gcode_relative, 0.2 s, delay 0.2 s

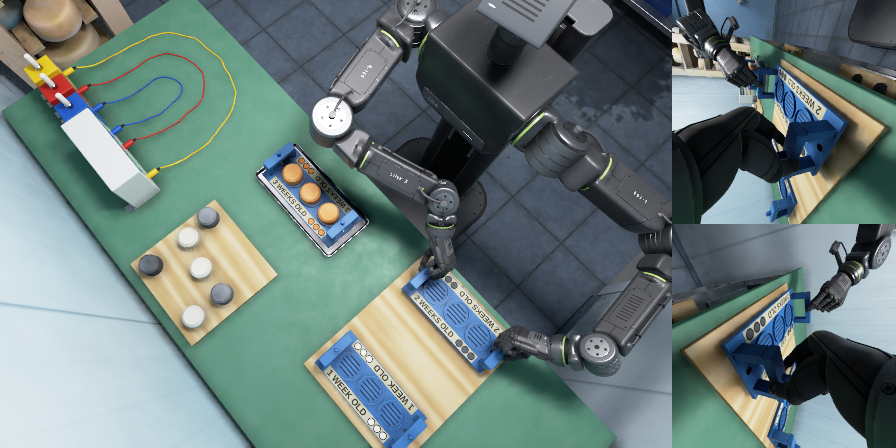R 394 226 82, 64 1 -76, -1 100 0, 8, tips 13 25 104, 13 55 105, 6 37 55, -8 34 49, -18 33 45. L 393 470 82, 64 0 -77, 0 100 0, 9, tips 13 -23 104, 13 -53 105, 6 -37 55, -8 -34 50, -18 -33 45. Base. Camera 678 204 1123, -19 -20 -96, -75 66 1

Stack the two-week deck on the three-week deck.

T1 G91 G1 X6.3 Y-38.4 Z18.7 A0.0 B0.0 C0.0 S0.0
T1 M100 (middle) 0.0 0.5 -1.0
T1 M100 (ring) -0.1 0.9 -0.7
T1 M100 (little) -0.4 1.3 -1.1
T2 G91 G1 X6.0 Y-38.4 Z18.4 A0.0 B0.0 C0.0 S0.0
T2 M100 (middle) 0.0 -1.0 -0.5
T2 M100 (little) -0.3 -1.0 -0.5
